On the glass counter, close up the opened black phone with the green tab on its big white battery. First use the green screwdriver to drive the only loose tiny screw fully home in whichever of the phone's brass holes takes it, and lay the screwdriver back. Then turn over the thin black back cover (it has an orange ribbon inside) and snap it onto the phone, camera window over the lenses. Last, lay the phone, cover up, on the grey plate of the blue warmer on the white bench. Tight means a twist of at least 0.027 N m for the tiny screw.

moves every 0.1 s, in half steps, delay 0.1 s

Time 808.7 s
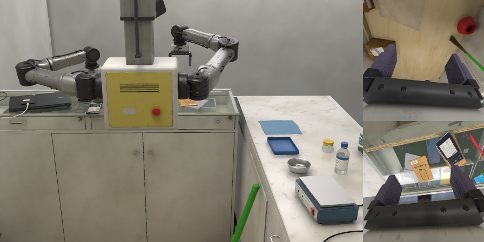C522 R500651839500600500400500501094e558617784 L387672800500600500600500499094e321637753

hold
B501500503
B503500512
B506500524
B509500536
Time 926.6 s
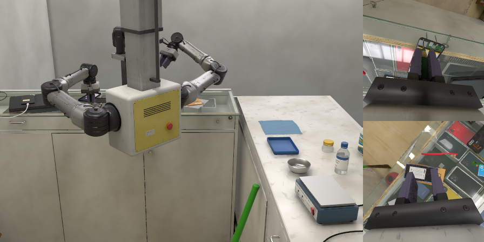C522 R472660870449571451426492567028e550664843 L376701831500600500401500512011e346664756

L501514496
hold
hold
L501506498
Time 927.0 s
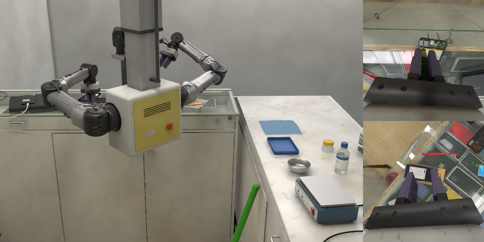C522 R472660870449571451426492567028e550664843 L376701831500600501401500517011e346664755

L502498501498494499500
L502496501498456499500
L500496500500414500500
L498498499500390500500e499492498
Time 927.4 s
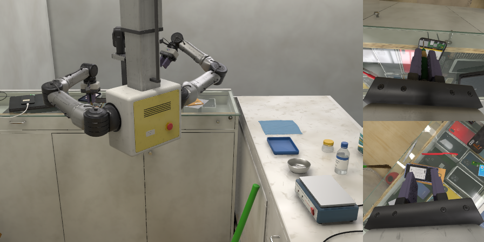C522 R472660870449571451426492567028e550664843 L376700831500600500400500497011e346664756

L498500499500386500500
L500500500500386500500
L500502500500388500500e500496500
L500500500500388500500
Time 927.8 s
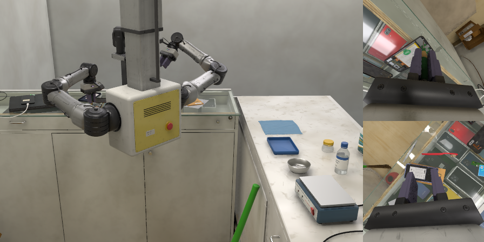C522 R472660870449571451426492567028e550663843 L376700831500600500434500425011e346662755

L500500500500386500500e501490498
L501500498500386500500
L501500498500386500500
L500500500500386500500e501490498
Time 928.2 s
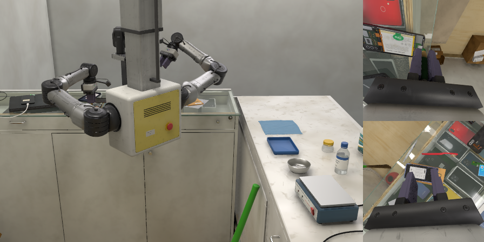C522 R472660870449571451426492567028e549664843 L376700831500600500508500400011e346661755

L500500500500386500500
L500500500500386500500
L500500500501386498500
L500500500500386500500e501490498
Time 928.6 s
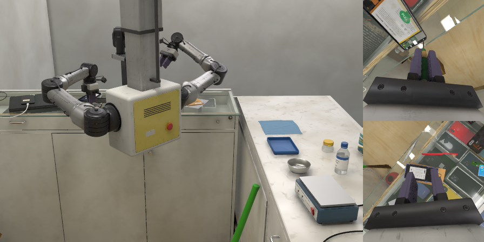C522 R472660870449571451426492567028e549664843 L376700831500600500572500430011e346660755

L500500500500386500500
L502500501500388500500
L502500501501388498500e501492498
L500500500500386500500
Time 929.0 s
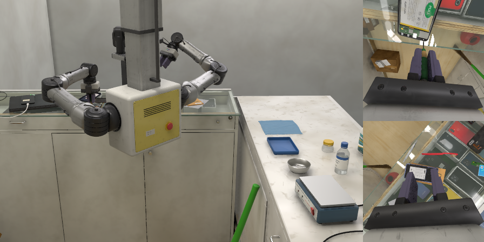C522 R472660870449571451426492567028e550664843 L376700831500600500599500514011e347658755

L500500500500386500500e502484499
L500500500500386500500
L500498500500386500500
L500500500500386500500e502490499
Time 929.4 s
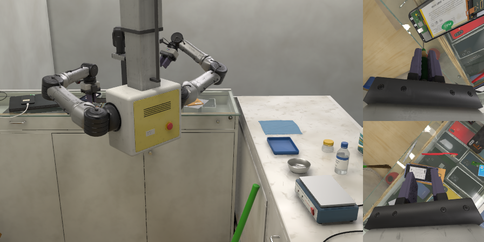C522 R472660870449571451426492567028e550663843 L376700831500600500557500582011e347655755

L500500500500386500500
L500500500500386500500e504484499
L500500500500388500500
L499498502500388500500
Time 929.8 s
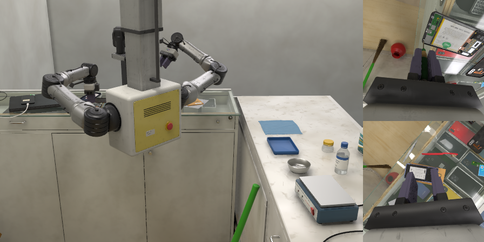C522 R472660870449571451426492567028e550664843 L376700831500600500480500598011e348653755

L500500500500394500500e504486499
L500502500500430500500
hold
hold
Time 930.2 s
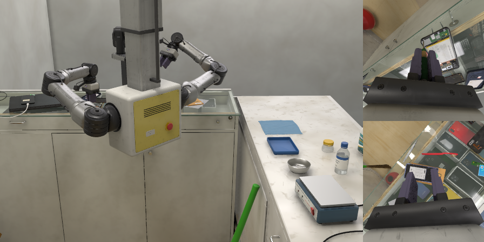C522 R472660870449571451426492567028e549664843 L376700831500600500429500570011e349651754

hold
L500502500
L500504500
hold
hold
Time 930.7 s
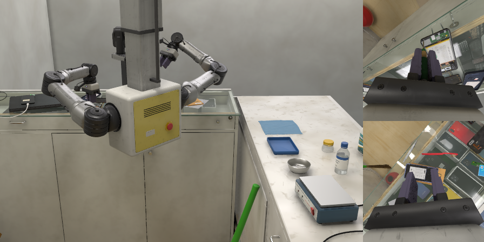C522 R472660870449571451426492567028e549664843 L376701831500600500427500569011e348651754

hold
L500500500
hold
L500498500
hold
L500502500
hold
L500504500
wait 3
L500500500
L500498500
hold
hold
L499502502
hold
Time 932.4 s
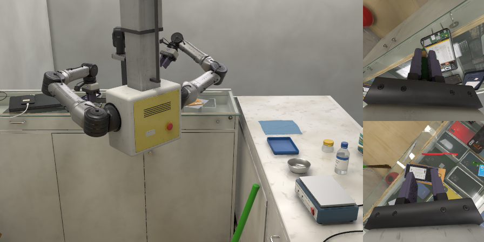C522 R472660870449571451426492567028e549664843 L376701831500600500427500569011e349651755

L500504500
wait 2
L501508498
L501514498500506500500
L501514498500544500500
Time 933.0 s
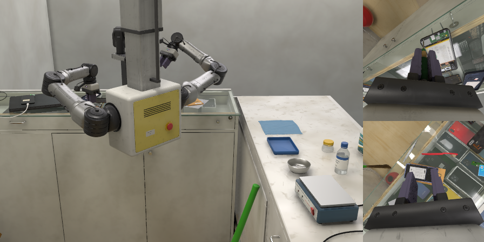C522 R472660870449571451426492567028e549664843 L376701831500600500428500569011e348651755

L501514498500586500500
L501514498500610500500e494516498
L501514498500616500500e496514501
L501514498500616500500e496516501
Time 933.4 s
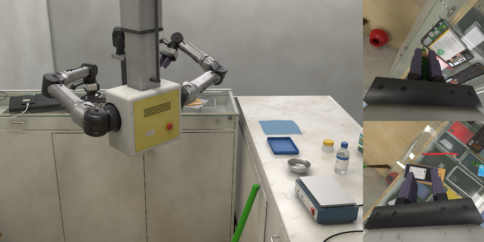C522 R472660870449571451426492567028e550664843 L376701831500600500469500595011e348653755

L501514498500616500500e496518501
L501514498500616500500
L501514496500616500500
L501514496500614500500
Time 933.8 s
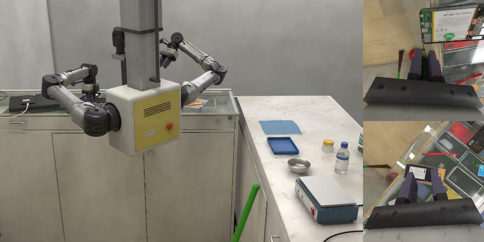C522 R472660870449571451426492567028e550664843 L376701831500600501557499582011e347656754

L501514498499614502500e498514501
L502514499498616501500e501510502
L502516499498616501500e500510500
L501514496500616500500
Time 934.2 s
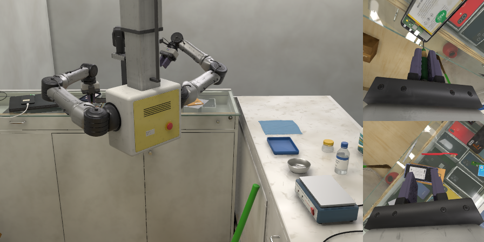C522 R472660870449571451426492567028e550663843 L375701831500600501597500526011e347657755

L501514496500616500500
L501516498498616499500
L502516499498616499500e501516504
L502516499498614499500e500508500
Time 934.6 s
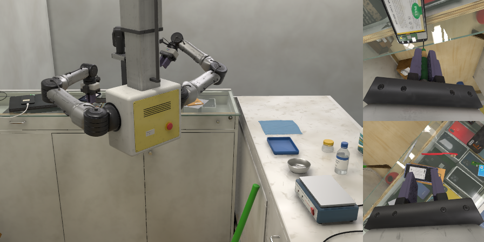C522 R472660870449571451426492567028e550664843 L375701831500600500579500439011e346660755

L503516497500608500500
L503516497500572500500
hold
hold
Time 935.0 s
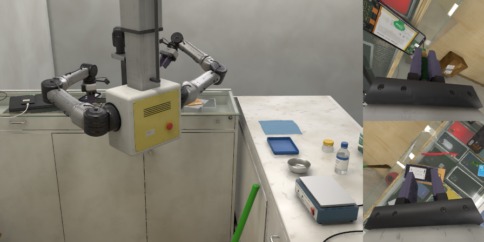C522 R472660870449571451426492567028e550664843 L375701831500600501531501405011e346661755

hold
L501516496498544499500
L501516496498588499500
L502516499498610499500e500512500
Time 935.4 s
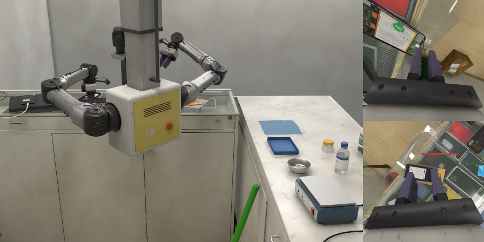C522 R472660870449571451426492567028e550664843 L375701831500600501510500401011e346662755

L502516499500604500500e500506500
L503516497500568500500e498508499
hold
L501516496498506501500
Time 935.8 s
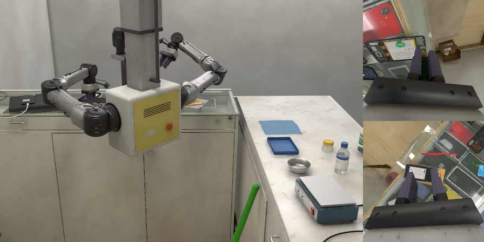C522 R472660870449571451426492567028e549664843 L375701831500600501455501411011e346662755

hold
L501516496498502499500
hold
hold
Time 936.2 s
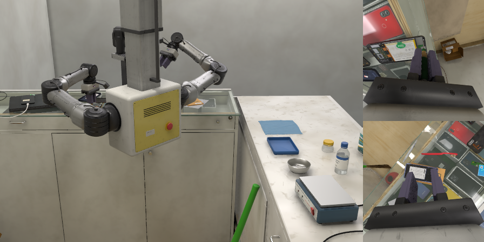C522 R472660871449571451426492567028e550664843 L375701831500600500453501412011e346662755

L503512497
L502510499
L501504498498498499500
L498496499500494500500
L490488506500476500500
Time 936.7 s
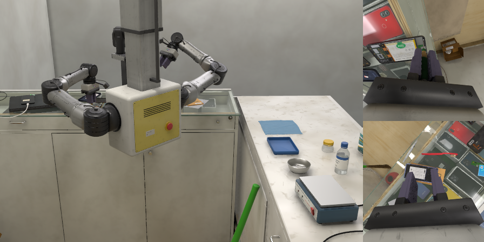C522 R472660870449571451426492567028e550664843 L375701831500600500454500411011e346662755

L479478515500456500500
L468472525500434500500
L463470529500420500500
L464474525500424500500e519480513
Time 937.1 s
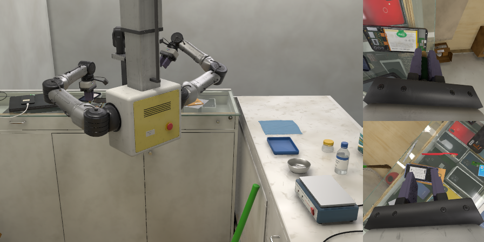C522 R472660870449571451426492567028e549664843 L372697834500600500480500402011e348660756

L472482519499440502500e518482511
L482490512499466502500
L493496504500486500500
L499498502500496500500
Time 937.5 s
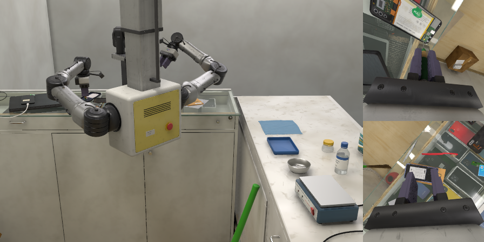C522 R472660870449571451426492567028e549664843 L366693839500600500524500403011e352657759

hold
hold
hold
L501486498501498498500
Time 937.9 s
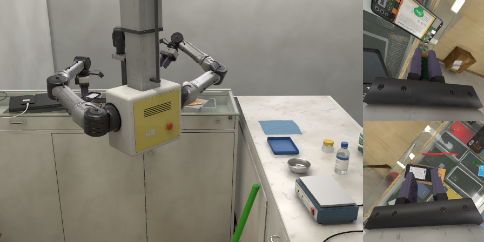C522 R472660870449571451426492567028e549664843 L366693839500600500525500403011e352657759

L501470496503492497500
L504452493506474491500
L510442486508452486500
L514442479511428476500e466478464
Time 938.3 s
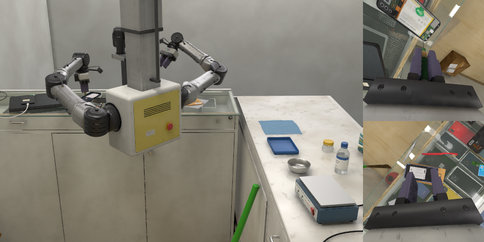C522 R472660870449571451426492567028e550664843 L367684837506600504543501410011e350654756

R498500499 L515448475513414468500e453484450
R486500492 L516452471510406463500e452492450
R469498485500500500496 L518454472505406458500e454498448
R441496474 L520454472500406452500e457498445
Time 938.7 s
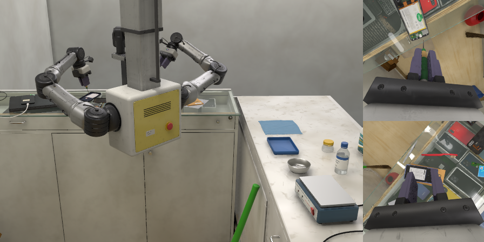C522 R471660869449571451426492567028e549663843 L370675832520596518584493446011e343651749

R419494463499502498500 L518452472498408448500e459498445
R402494455499504498500 L516450471492412444500e463500446
R395492451498504499500 L516450471489416441500e467500447
R393492450498504499500 L518452472487422441500e470500450
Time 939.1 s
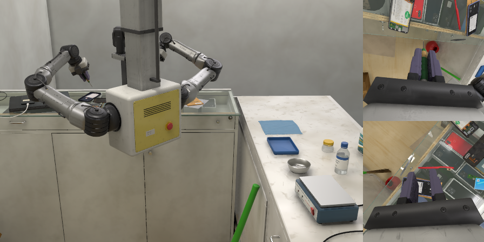C522 R450658860449571452427494568024e540658848 L374663826539585536588454513011e332651735

R391492450496504499500 L516456473485428442500e474498451
R393490450 L512466480488446453500
R393490450499502498500e424462521 L508478488490466468500
R393490450499504498500e421458516 L503488495496484484500
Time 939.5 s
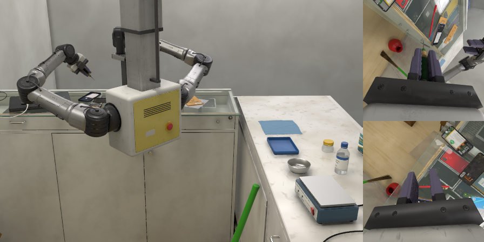C522 R428656850449571451428496570024e526651853 L376656821549574546556432548011e328650728

R391492450498504499500e416458512
R393492450498504499500
R393490450498504499500 L500500500500500500500
R397490453498504499500
